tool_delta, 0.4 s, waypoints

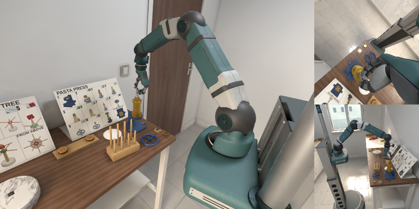R -86 386 947, -47 80 37, 63 60 -50, 18, tips 13 29 124, 24 58 125, 7 66 125. Base. Camera 1528, 4 45 89, 100 -8 0

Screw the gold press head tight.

R499500501501467456552t502472500i500533499m500523500 B500500500
